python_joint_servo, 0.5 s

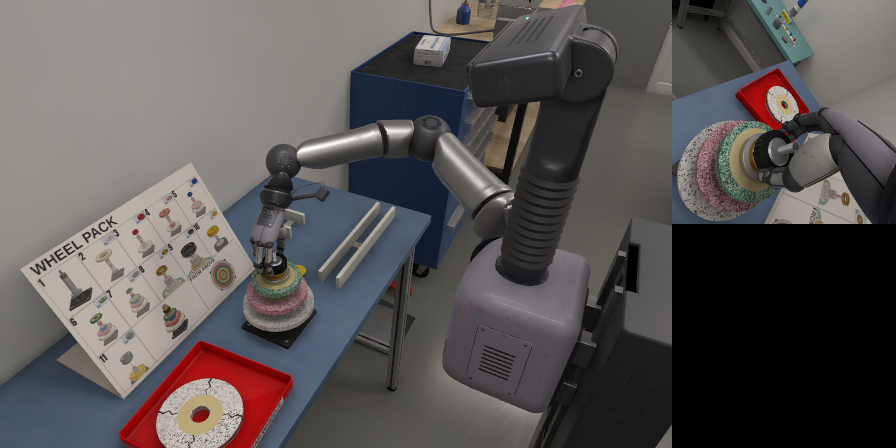R joints 111 38 69 86 -42 -64 -61, 500 -39 171, 0 -2 -100, -10 99 -2, 43, tips 12 11 105, 20 67 105, 5 67 105, -9 34 51. Torso joints 725. Base. Camera 38 558 806, 38 -71 -59, -88 -47 0
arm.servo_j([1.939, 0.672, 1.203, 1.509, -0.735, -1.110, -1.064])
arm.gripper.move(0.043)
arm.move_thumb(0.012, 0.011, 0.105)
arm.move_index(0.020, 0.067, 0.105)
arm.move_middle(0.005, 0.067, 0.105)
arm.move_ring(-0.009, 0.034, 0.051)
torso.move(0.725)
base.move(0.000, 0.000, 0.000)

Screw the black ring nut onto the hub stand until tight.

arm.servo_j([2.390, 0.633, 0.734, 1.930, -1.228, -0.527, 0.320])
arm.gripper.move(0.028)
arm.move_thumb(0.017, 0.054, 0.088)
arm.move_index(0.018, 0.042, 0.098)
arm.move_middle(0.005, 0.043, 0.097)
arm.move_ring(-0.009, 0.035, 0.048)
